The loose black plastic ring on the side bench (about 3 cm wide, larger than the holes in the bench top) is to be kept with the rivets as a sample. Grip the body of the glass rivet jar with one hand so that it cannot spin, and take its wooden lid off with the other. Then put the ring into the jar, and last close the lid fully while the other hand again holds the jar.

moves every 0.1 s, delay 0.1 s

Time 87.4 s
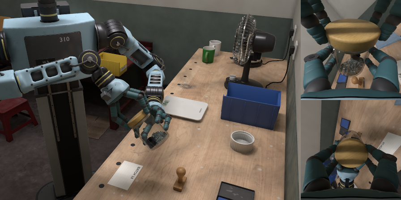C529 R493619445566571475426567495063t519462630i519541631m481542631r481461631e384591436 L503631441495506400428569508070t519542631i519456631m481456631r481543631e505630573

Ri502444476m502444476r502554475 Lt499462491i501557477m501557477r501443477
Ri502444475m502444475r502554475
R499500500i502444475m502444475r502554475
R501503499i502444475m502444475r502554475
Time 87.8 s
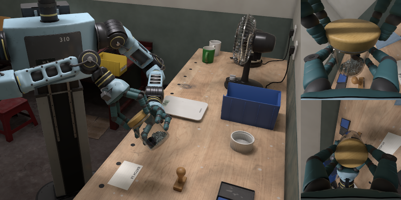C529 R493619445566571475426568495063t519462630i519541631m481542631r481461631e384591436 L503631441495506400428569508070t519543631i519456631m481456631r481543631e505630573

R504505499i502444476m502444476r502554475
R506507498i502444476m502444476r502554475
R506507498i502444476m502444476r502554475 L497497501
R507508497i502444475m502444475r502554475
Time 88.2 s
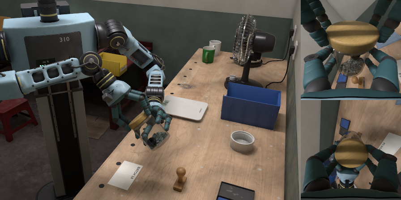C529 R494620445566571475426567495063t519462630i519541631m481542631r481462631e385591436 L504632441495506400428569508070t518542631i519456631m481456631r481543631e505630573

R506508497i502444475m502444475r502554475
R505508498
R503506499
R500502500
